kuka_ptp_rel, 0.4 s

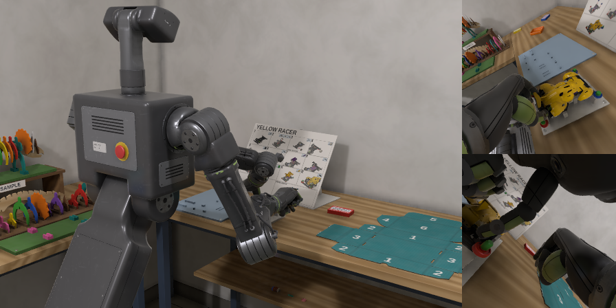R joints 14 19 -36 92 -50 -38 64, 589 -149 60, 70 -14 -70, 71 14 69, 0, tips 21 44 81, 17 47 124, 6 44 75, -10 40 66, -23 39 59. L joints 68 -12 -92 52 43 -108 158, 523 -19 59, 25 1 -97, -3 -100 -1, 18, tips 15 -24 125, 15 -70 126, 6 -44 74, -10 -40 66, -21 -39 59. Torso joints 455. Base. Camera -905 -1022 664, 77 59 -23, 61 -80 0

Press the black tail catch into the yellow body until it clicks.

L: PTP_REL {A1 0.01, A2 1.07, A3 -0.64, A4 2.14, A5 -0.50, A6 0.67, A7 -1.33}
L: GRIP(18.4)
L: SET_index({index_x 0.2, index_y -0.6, index_z 1.0})
